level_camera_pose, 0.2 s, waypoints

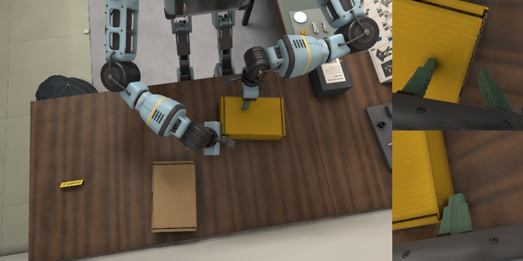R 119 955 224, 55 83 13, -2 17 -99, 0. L 188 928 377, -2 98 -18, 2 18 98, 64. Base. Camera 1008, 1 96 26, 100 -1 0
R530739306555583513498517401000 L547732344498598482502518598064 B500500500

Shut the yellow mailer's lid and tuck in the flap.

R530739306555583513498516401000 L547733344499598483502517598064 B500499500
